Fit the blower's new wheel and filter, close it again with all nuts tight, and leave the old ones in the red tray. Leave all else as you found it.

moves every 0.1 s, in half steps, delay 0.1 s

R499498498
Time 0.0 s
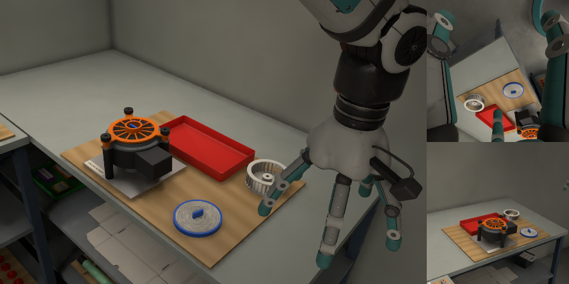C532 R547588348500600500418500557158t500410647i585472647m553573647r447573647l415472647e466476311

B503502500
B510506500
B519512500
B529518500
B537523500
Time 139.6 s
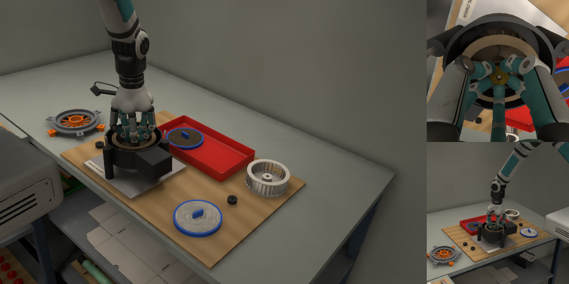C532 R456634461500600500579500561021t500482646i519492646m512516646r492515645l484497644e438487405

R498496501500432500500i479507486r508485490l513504492
R497496500500472500500
hold
hold
R500498497500500500500i479507487m493479487l514504492
hold
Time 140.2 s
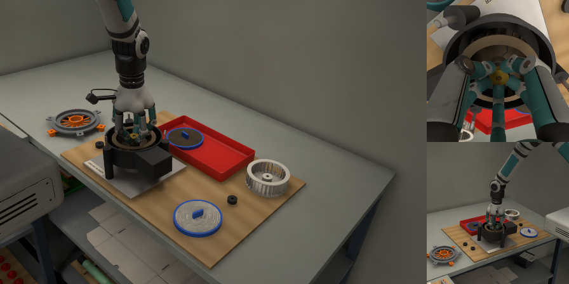C532 R456634462500600500557500582021t500482646i519493646m511516646r491515645l484496645e438487405

hold
hold
R500498497500500500500m494479488r508486491l513503493
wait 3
Rt500512494i483507490m493485491r506489493l510503495
Rt500505498i493503497m498493497r502496498l504501498
Rt500499500i500499500m501500500r500501500l499500500
Rm501500500
Ri500500499m501500500r499500500
Rt500499499i500500499m501500499r499500499l499500499
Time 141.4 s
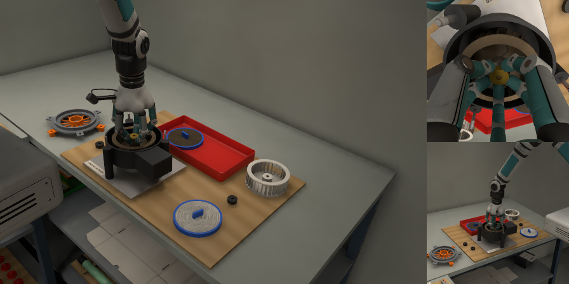C532 R456633462500600499557500582025t500479646i521492647m512517647r490516646l482495645e438487405

Rt500498500i502500500m502501500r498502500l498499500
Rt500496500i504499500m503503500r497504500l496498500
Rm502503500r498503500
Ri502500500r498502500l497499501
R500498497500506500500t500499500r498502501l497499501
R499496498501542502500t500499500l497499501
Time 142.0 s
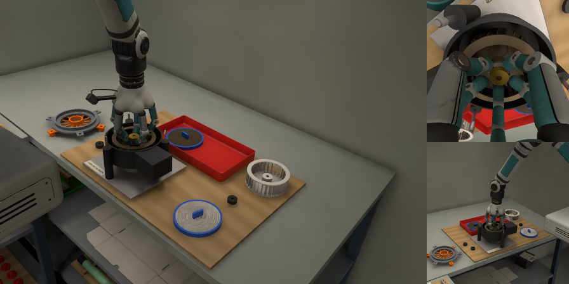C532 R456634462500600499557500582033t500475646i524492646m515520646r487519645l478493645e438487405

R497496500503580500500l498499501
R499496498502600499500
R500498497500606500500
R500498497500606500500r499500500l499500500
R500498497500606500500
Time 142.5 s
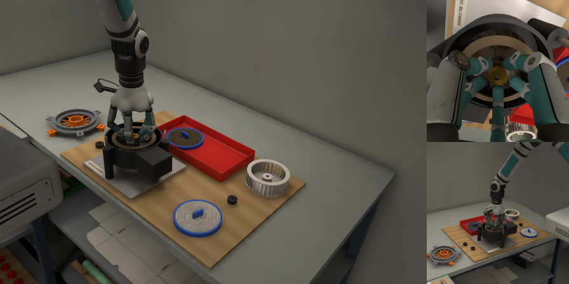C532 R456633462500600500599500517035t500474646i525492646m515521646r486521646l476492646e438487405

R500498497501606502500
R500498497501606502500
R500498497500606500500
R500498497500606500500
R500500497500606500500
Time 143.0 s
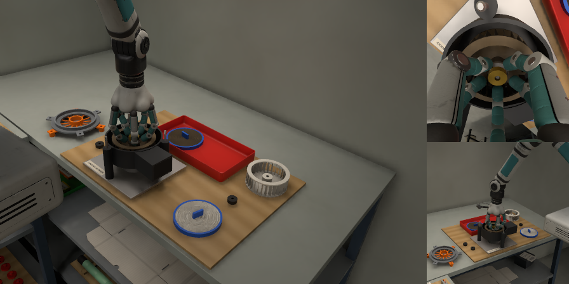C532 R456633462500600500568500427035t500474646i525492646m515521646r485521646l475492646e438487405

R502498496500606500500
R500498497500604500500
R500498497502574499500
R500498497499532498500
hold
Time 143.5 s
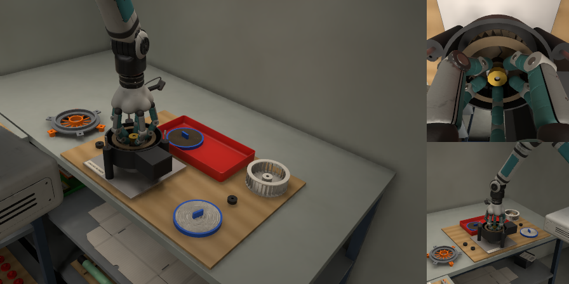C532 R456633462500600500492500400035t500474646i525492646m515521646r485521646l475492646e438487405

R500498497500500500500
R500498497
hold
Rt500504500i496501500m498497500r502497500l503501500
Rr503497500l504501500
R500498497500498500500t500504500i496501500m498497500r503497500l504501500
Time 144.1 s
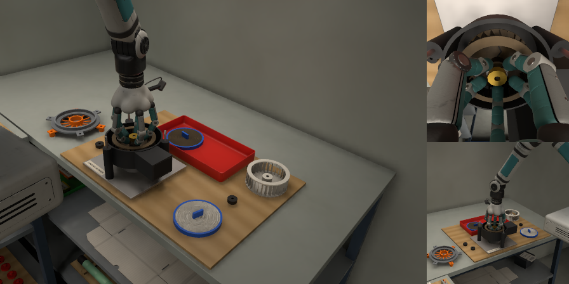C532 R456633462500600500492500400030t500477646i522493647m514519646r486519646l477493646e438487405

Rt500504500i495502500m498497500r503496500l504501500
R500498497500488500500t500504500m498497500r503496500l504501500
R500498497500472500500t500499500i496501500m498497500r500499500l504501500
R500498497501444502500t500503498i496501497m498497498r503496497l504501498
R500498497501414502500t500508496i490503494m495493495r507491494l509504495
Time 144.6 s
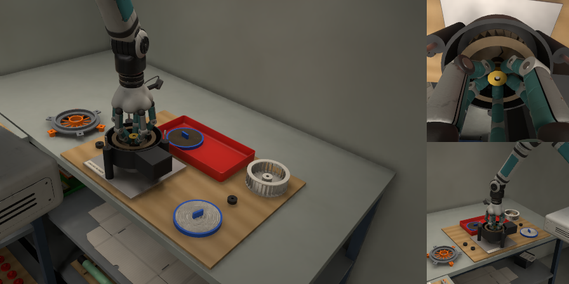C532 R456633462500600499508499400025t500479647i519494647m511516647r487517647l481493647e438487405

R500498497500398500500t500513494i485504491m492488492r510487491l514506491
R500498497502394499500m492488492
R500496497500394500500r509487492
R502496496500394500500t500511494m493488492
R502496496500394500500
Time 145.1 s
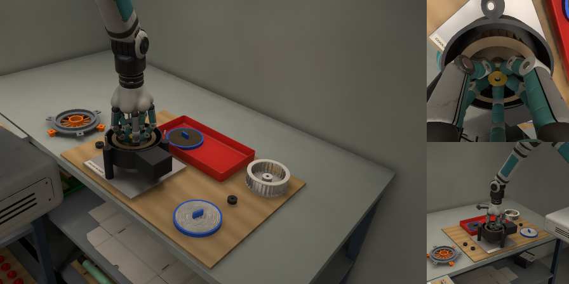C532 R455634462500600500585500448022t500481646i517494646m510515645r489516646l482494646e438487405

R502496496500394500500
R502496496500392500500
R502496496500392500500
R502496496500394500500
R502496496500394500500
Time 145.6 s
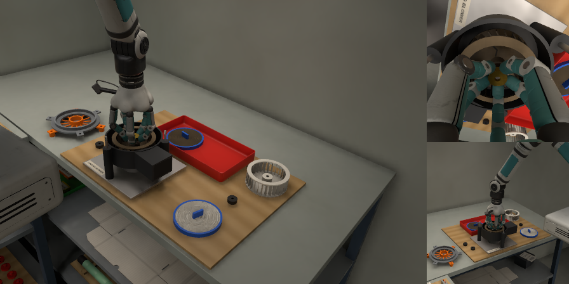C532 R455634462500600500590500544022t500481646i517494646m510515645r490516646l482494645e438487405

R502496496500394500500
R502496496500394500500m494488493r507487492
R502496496500394500500
R503496498500392500500
R503496498500392500500
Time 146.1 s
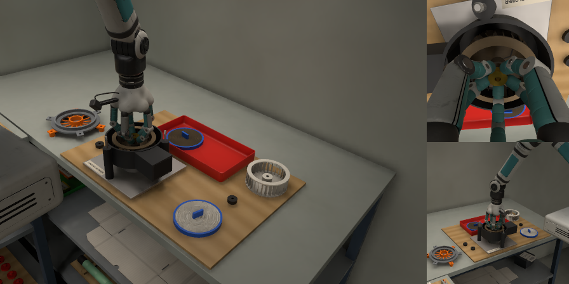C532 R455634462500600500513500599022t500481646i517494646m511515645r490516646l482494645e438487405

R503496498500394500500
R503496498500394500500
R503496498500394500500
R503496498502394499500
R503496498502394499500
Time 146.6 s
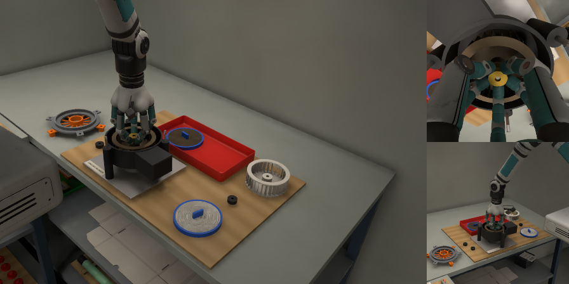C532 R455633462500600500418500557022t500481646i517494646m511515645r490516646l482494645e438487405

R502496499500392500500
R502496499500392500500
R503496498500394500500
R500496497500394500500m494487493r507485492
R500496497502394499500
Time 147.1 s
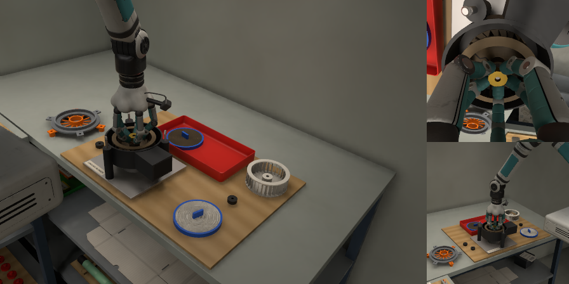C532 R455633462500600499408500461022t500481646i517494646m511515645r489516646l482494645e438487405

R503496498502394499500
R502496499500404500500
R502496499500442500500
R500496497500480500500
hold
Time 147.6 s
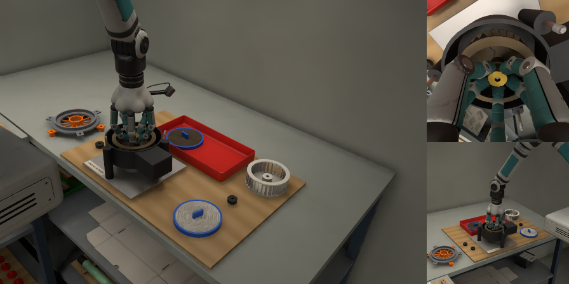C532 R456633462500600500450500413022t500481646i517494646m511515645r489516646l482494645e438487405

hold
Rt500508496i492503496m498491496r504490494l508504496
Rm498492496r504490495
Rt500504498i496502498m499496498r502495498l504502498
Rt500501500i499500500m499500500r500499500l501500500
Rt500499500i500500499m500500499r500500499l500500499
R500498497501502502500i500500499m500500499r500500499l500500499
R500498497501528502500t500499499i500500499m501500499r499500499l499500499
R500498497500570500500i501499500m501501500r499501500l498500500
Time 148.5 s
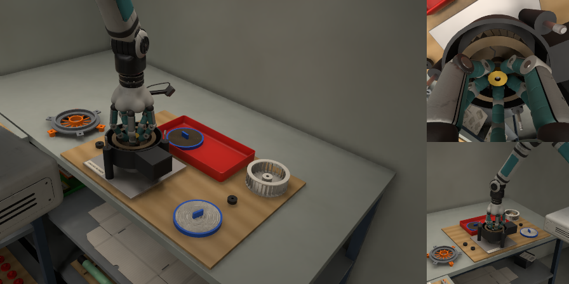C532 R456633462500600500448500415026t500479646i519494646m512517645r488517646l480494646e438487405

R500498497500596500500t500496500i504499500m502503500r497503500l496499500
R500498497500602500500t500497500l497499500
R502498496500604500500i503499500
R500498497500604500500t500499500i502499500m501502500
R500498497500604500500i502500501m501501501l499499501
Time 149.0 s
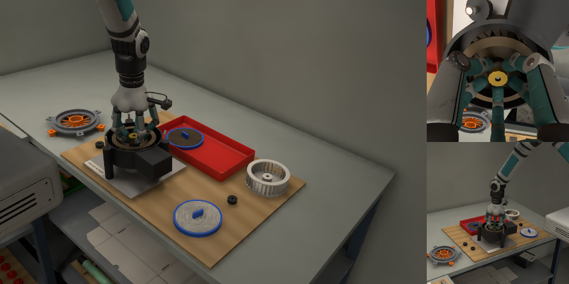C532 R456633462500600500401500487033t500476646i523492646m514519645r486520646l477493646e438487405

R500498497500604500500t500499500m501501501l499499501
R500498497500604500500t500499501m501501501
R500498497500604500500
R500498497500604500500
R500498497500604500500
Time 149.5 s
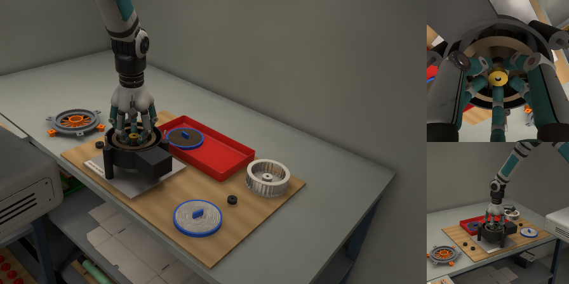C532 R456633462500600500441500581035t500474647i525492647m515521646r485520646l476492646e438487405

R500498497500604500500
R500498497500604500500
R500498497500604500500
R500498497500604500500
R500498497500606500500
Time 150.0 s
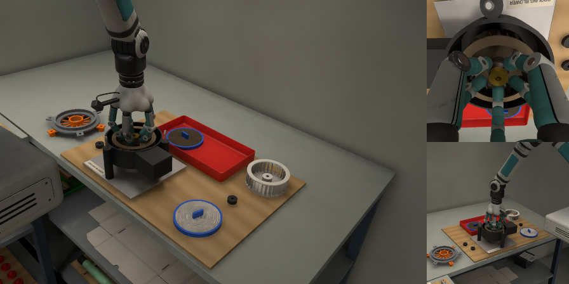C532 R456633462500600500525500597035t500474647i525492647m515521646r485520646l476492646e438487405

R500498497500606500500
R500498497502604499500
R500498497502604499500
R500496497501604502500
R502498499501604502500
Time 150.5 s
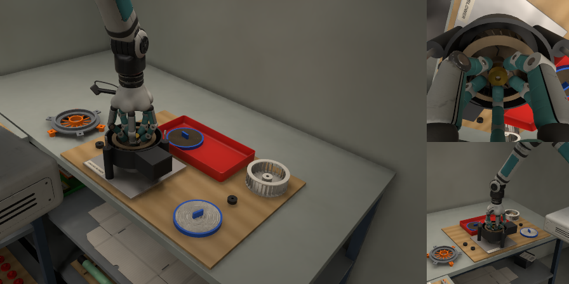C532 R455633462500600500594500533035t500474647i525492647m515521646r485520646l476492646e438487405

R502498499500604500500
R500498497500604500500
R500498497500604500500
R502498496500604500500
R500498497500604500500
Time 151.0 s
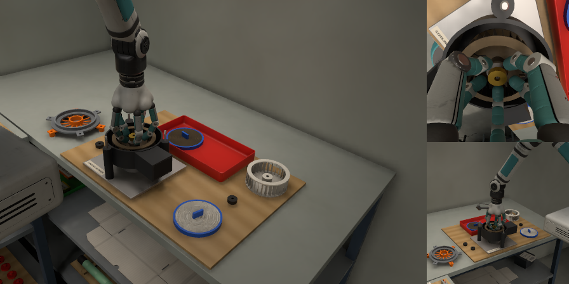C532 R456633462500600500581500441035t500474647i525492647m515521646r485520646l476492646e438487405

R500498497502604499500
R500498497502604499500
R500498497500602500500
R500498497500572500500
R500498497500532500500
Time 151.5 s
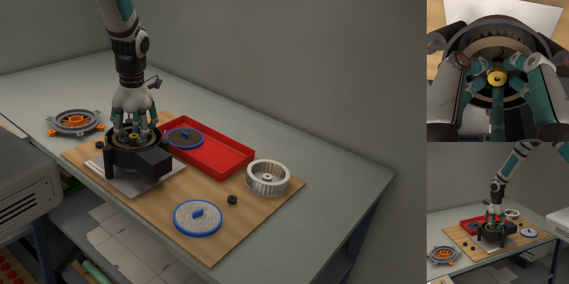C532 R456633462500600500496500400035t500474647i525492647m515521646r485520646l476492646e438487405

hold
hold
Rt500503499i497501499m499498500r501499500l502501500
R500498497500498500500t500506499i495501499m498496500r502497500l504502500
Rt500505500i495501500m497496500l505502500
R500498497500496500500t500504500i496501500m497496500r502497500l505501500
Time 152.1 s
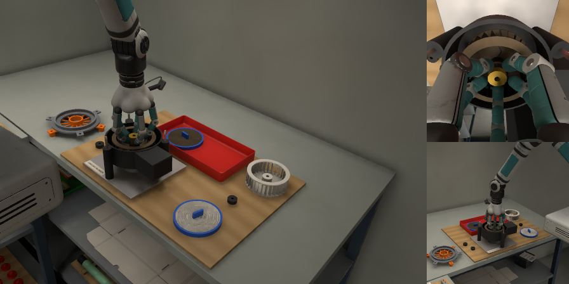C532 R456633462500600500493500400029t500478646i521493646m514519646r486519646l478493647e438487405

R500498497500484500500t500504500i496501500m497496500r502496500l505501500
R500498497500466500500i496501500r502496500l500500499
R500498497500434500500t500502499i497501499m498498499r501498499l504501498
R500498497500408500500t500506496i492503495m495493495r506494495l510504494
R500498497500396500500t500509495i488504493m493489493r509491493l514505493
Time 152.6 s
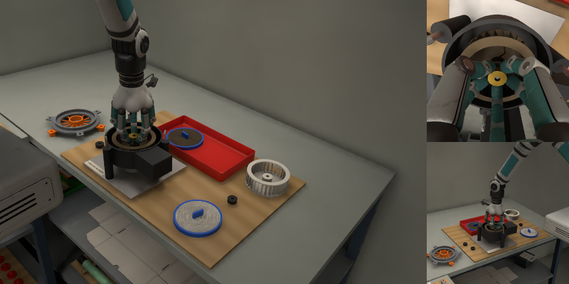C532 R456633462500600500529500404024t500481647i519494647m511516647r487516647l480493647e438487405

R499498496501394502500t500510494i487504492m493489492r510490492l515505492
R501496494501394502500t500510495i486504492m492488492r510489492l516505492
R502496496500394500500t500511494i485505491m491487491r510489492
R502496496500394500500
R502496496500394500500
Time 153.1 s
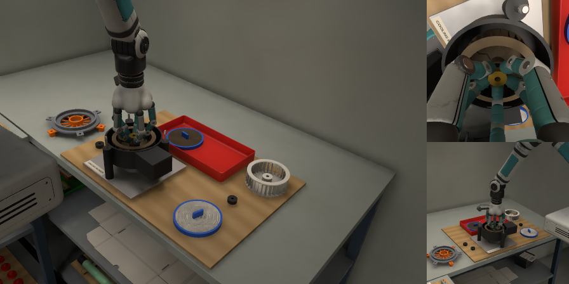C532 R455633462500600500598500482021t500482646i518494646m511514646r488515645l482494646e438487405

R502496496500394500500
R502496496500392500500
R502496496500392500500
R502496496500394500500
R502496496500394500500
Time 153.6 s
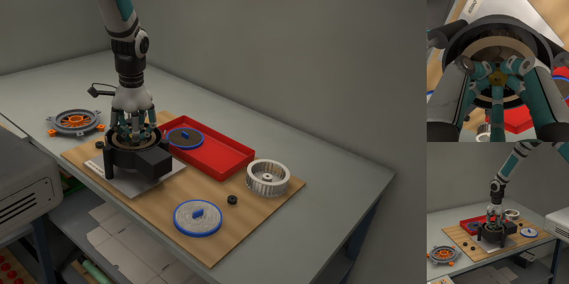C532 R455633462500600500576500565021t500482646i518494646m511514646r488515645l482495646e438487405

R502496496500394500500
R502496496500394500500r510490493l515503492
R502496496500394500500
R502496496500394500500
R502496496500394500500
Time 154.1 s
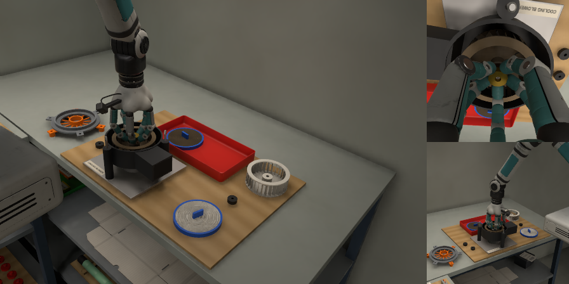C532 R455633462500600500487500599021t500482646i518494646m511515646r488516646l482495646e438487405

R502496496500392500500
R500496497500392500500
R500496497500394500500
R500496497500394500500
R500496497500394500500t500510495i485506491m490487491r511489492l516502492
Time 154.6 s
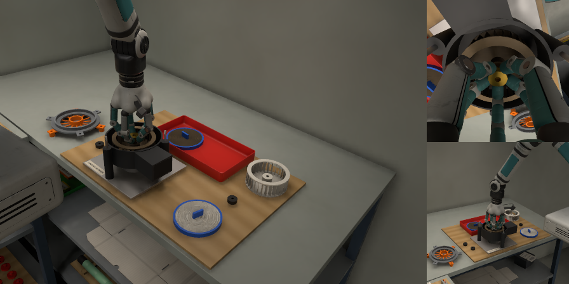C532 R456633462500600500410500543021t500482646i518494646m511515646r488516646l482495646e438487405

R500496497500394500500
R500496497500394500500
R499496496500394500500
R499496496500394500500
R499496496500392500500
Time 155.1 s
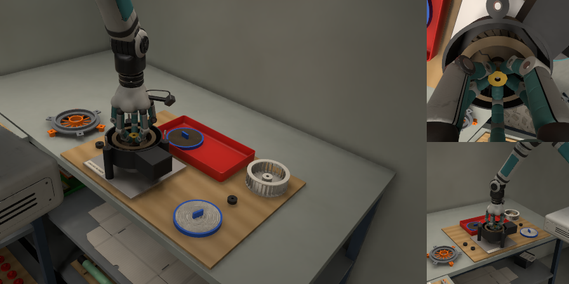C532 R456633462500600500420500440021t500482646i518494646m511515646r488515646l482494646e438487405

R499496496500412500500
R501496494500456500500
R501496494500488500500
hold
hold
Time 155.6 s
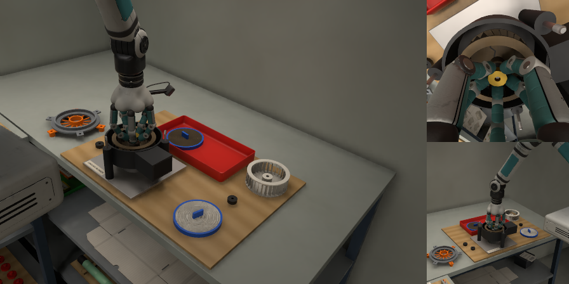C532 R456633462500600500451500413021t500482646i518494646m511515646r488515646l482494646e438487405

Rt500506497i491503496m495493496r507495496l509502496
Rt500501500i499500500m499499500r501499500l501500500
R499496496500502500500t500499500i501500500m500501500r500501500l499500500
R499498496500510500500m500501500r500501500
R500498497500546500500t500500499i500500499m500501499r500501499l500500499
R500498497500584500500t500500499i501500499m501501499l500500499
R500498497501600502500t500496499i504499499m503503499r497503499l497498499
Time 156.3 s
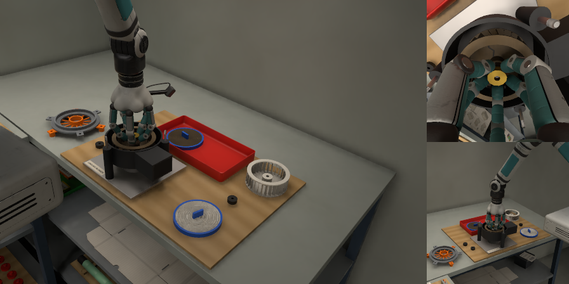C532 R455633462500600500438500421025t500479647i520493646m511516646r487517646l479494647e438487405

R500498497501604502500t500495499i505499500m504505500r497504500l495498499
R500498497500604500500t500495500i504499501m503504501r498503501l496499500
R502498499500604500500t500498501
R500498497500604500500r500501501
R500498497500604500500
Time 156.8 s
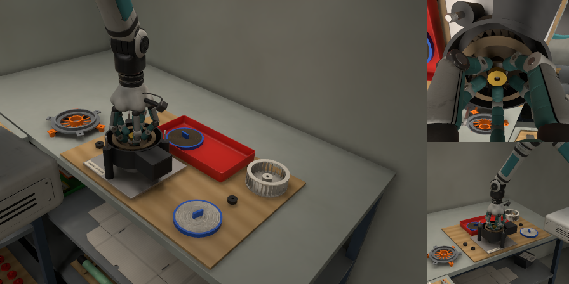C532 R455633462500600500400500505036t500474646i524492646m515521646r485520646l475492646e438487405

R500498497500604500500
R500498497500604500500
R500498497500604500500
R502498499500604500500
R502498499500604500500
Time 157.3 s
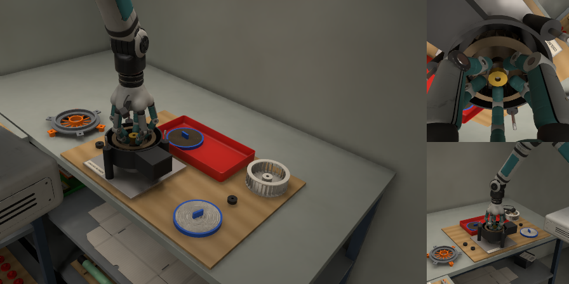C532 R455633462500600500457500590036t500474647i524492647m515521646r485521646l475492646e438487405

R500498497500604500500
R500498497500604500500
R500498497500604500500
R500498497502604499500
R500498497502606499500
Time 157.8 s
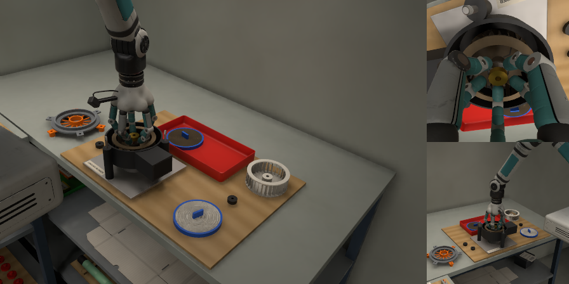C532 R456633462500600499542501591036t500474647i524492647m515521646r485521646l475492646e438487405

R500498497501604502500
R500498497501604502500
R502500496500604500500
R500498497500604500500
R500498497500604500500
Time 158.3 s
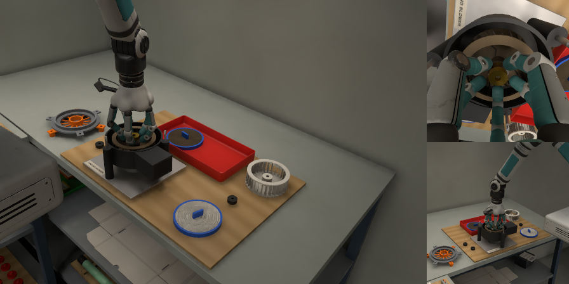C532 R456633462500600500600500507036t500474647i524492647m515521646r485521646l475492646e438487405

R502498499502604499500
R500498497502604499500
R500498497500604500500
R500498497500604500500
R500498497500604500500
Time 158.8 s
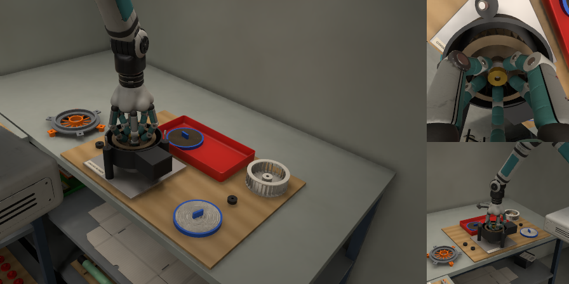C532 R456633462500600500569500427036t500474647i524492647m515521646r485521646l475492646e438487405

R500498497500604500500
R500498497500594500500
R500498497500558500500
hold
hold
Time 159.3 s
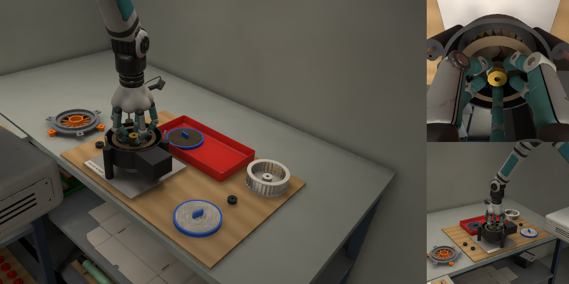C532 R456633462500600499493499400036t500474647i524492647m515521646r485521646l475492646e438487405

hold
Rt500504500i497501500m498497500r502497500l503501500
Rt500505500i495502500m497497500r503496500l504501500
R500498497502498499500t500505500m497496500
R500498497502496499500t500505500i495502500m497496500r503496500l504501500
R500498497500484500500t500504500i496501500m497496500r503496500l504501500
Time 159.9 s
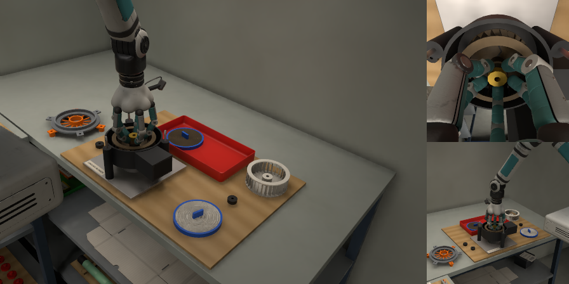C532 R456633462500600500493500400027t500479647i520494647m513518647r487517646l479493646e438487405

R500498497500466500500t500500499l504502500
R500498497500434500500t500503498i496501498m498497498r502497498l503502498
R500498497500408500500t500508496i490503494m494492494r506492494l509504495
R500498497500396500500t500512494i484504490m491487491r510488491l514506491
R500498497500394500500t500512494i483504490m491487491r511487491l515506491
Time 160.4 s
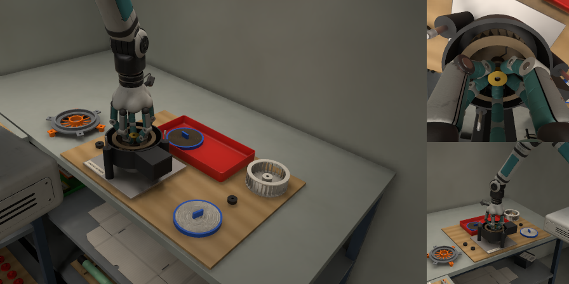C532 R456633462501600500547500412022t500481646i518495646m511515646r488515646l481493646e438487405

R502496496500394500500
R502496496500394500500i484503491
R502496496500394500500
R502496496498392501500l514507492
R502496496498392501500
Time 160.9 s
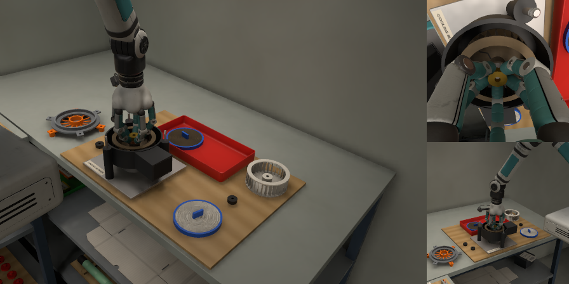C532 R456633462500600500598500481021t500482646i517495646m511515646r489515646l481493646e438487405

R502496496500394500500
R502496496500394500500
R502496496500394500500
R502496496500394500500
R502496496500394500500
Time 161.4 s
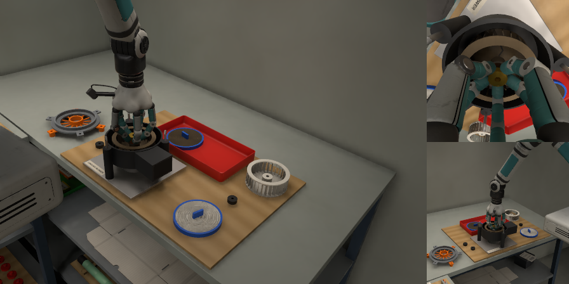C532 R455633462500600500569500572021t500482646i518495646m511515646r489515646l482493646e438487405

R503496498500394500500i483502491m490488492r510488491
R503496498500394500500
R503496498500394500500
R503496498500392500500
R503496498500392500500
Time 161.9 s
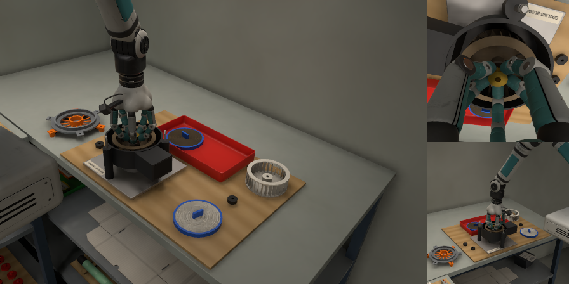C532 R455633462500600500477500597021t500482646i518495646m512515646r489515646l482494646e438487405

R502496499500394500500
R502496499500394500500
R502496499502394499500
R500496497502394499500
R500494497500394500500t500510495m489488491l514505492
